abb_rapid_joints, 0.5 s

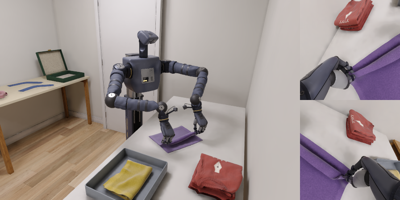R joints 66 36 -78 89 51 -74 58, 594 -159 60, -23 1 -97, 97 -5 -23, 0, tips 14 41 125, 22 49 125, 9 51 127, -12 47 122, -28 49 109. L joints 90 23 -113 82 69 -55 67, 605 89 59, -23 1 -97, -97 5 23, 0, tips 20 -44 122, 23 -60 126, 4 -53 124, -13 -51 122, -28 -53 109. Torso joints 705. Base. Camera 1394 -840 742, -77 52 -36, 56 83 2
T_ROB_R: MoveAbsJ [66.0,35.5,-78.0,88.6,50.7,-73.6,57.6], vmax, fine, tool0;
T_ROB_R: g_MoveTo 0.0;
T_ROB_R: Set_thumb [14.4,40.7,124.7];
T_ROB_R: Set_index [21.8,48.8,125.2];
T_ROB_R: Set_middle [8.5,51.2,127.3];
T_ROB_R: Set_ring [-12.4,46.7,121.6];
T_ROB_R: Set_little [-27.5,48.5,109.0];
T_ROB_L: MoveAbsJ [89.6,23.1,-113.4,81.6,69.5,-54.9,66.8], vmax, fine, tool0;
T_ROB_L: g_MoveTo 0.0;
T_ROB_L: Set_thumb [20.3,-43.8,122.0];
T_ROB_L: Set_index [23.3,-59.9,125.8];
T_ROB_L: Set_middle [3.7,-53.3,124.0];
T_ROB_L: Set_ring [-12.5,-50.7,121.7];
T_ROB_L: Set_little [-27.8,-53.2,109.3];
Set_torso [705.0];
Set_base [0.0,0.0,0.0];

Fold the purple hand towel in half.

T_ROB_R: MoveAbsJ [64.3,32.9,-78.9,82.2,50.2,-69.7,55.4], vmax, fine, tool0;
T_ROB_R: Set_thumb [19.0,72.7,108.0];
T_ROB_R: Set_index [19.2,31.4,117.0];
T_ROB_R: Set_middle [4.7,39.3,120.5];
T_ROB_R: Set_ring [-12.5,46.7,121.6];
T_ROB_L: MoveAbsJ [85.9,20.4,-113.9,74.6,70.2,-52.2,63.6], vmax, fine, tool0;
T_ROB_L: Set_thumb [19.2,-65.6,110.5];
T_ROB_L: Set_index [20.3,-40.5,117.9];
T_ROB_L: Set_middle [4.6,-49.6,121.2];
T_ROB_L: Set_ring [-12.6,-50.7,121.7];
Set_torso [710.5];
